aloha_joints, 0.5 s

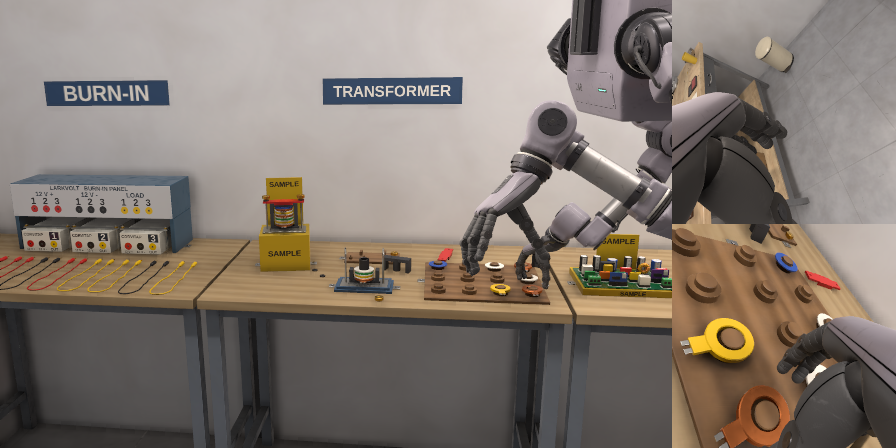R joints -54 0 96 -58 -39 110, 63 -342 45, 0 0 -100, 45 -89 0, 73, tips 15 2 125, 24 90 126, 5 91 125, -11 40 66, -27 38 59. L joints -10 35 139 14 -100 15, 361 395 352, -16 28 -95, -99 -2 16, 96, tips 15 12 123, 26 -105 124, 5 -106 125, -16 -106 122, -40 -102 103. Torso joints 718. Base. Camera 662 1399 686, -3 -97 -26, -100 3 -2
[-0.170, 0.604, 2.426, 0.245, -1.751, 0.258, 1.00, 0.015, 0.012, 0.123, 0.026, -0.105, 0.124, 0.005, -0.106, 0.125, -0.016, -0.106, 0.122, -0.040, -0.102, 0.103, -0.942, 0.001, 1.669, -1.019, -0.680, 1.912, 0.76, 0.015, 0.002, 0.125, 0.024, 0.090, 0.126, 0.005, 0.091, 0.125, -0.011, 0.040, 0.066, -0.027, 0.038, 0.059, 0.718, 0.000, 0.000, 0.000]

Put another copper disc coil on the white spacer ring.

[-0.171, 0.605, 2.426, 0.246, -1.751, 0.259, 1.00, 0.015, 0.012, 0.123, 0.026, -0.105, 0.124, 0.005, -0.106, 0.125, -0.016, -0.106, 0.122, -0.040, -0.102, 0.103, -0.906, 0.020, 1.577, -1.077, -0.632, 1.972, 0.56, 0.015, 0.013, 0.125, 0.023, 0.080, 0.125, 0.005, 0.079, 0.125, -0.011, 0.040, 0.066, -0.027, 0.038, 0.059, 0.718, 0.000, 0.000, 0.000]
